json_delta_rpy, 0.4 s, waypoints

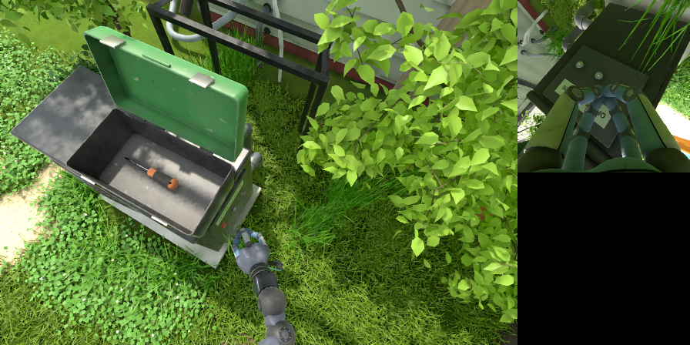R 351 76 422, 68 45 -58, -53 84 3, 5, tips 0 -11 147, 11 0 147, 0 11 147, -11 0 147. Base. Camera 255 9 1256, 36 6 -93, 17 -99 0

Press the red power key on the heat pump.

{"arm": {"position": {"x": 5.0, "y": 29.8, "z": -39.3}, "rotation": {"roll": 0.5, "pitch": -0.7, "yaw": 7.1}, "thumb": {"thumb_x": 0.0, "thumb_y": 1.6, "thumb_z": -1.2}, "index": {"index_x": -0.9, "index_y": 0.0, "index_z": -0.3}, "middle": {"middle_x": 0.1, "middle_y": -0.4, "middle_z": -0.1}, "ring": {"ring_x": 0.4, "ring_y": -0.1, "ring_z": -0.2}}, "base": {"forward": 0.0, "left": 0.4, "turn_left": 0.0}}
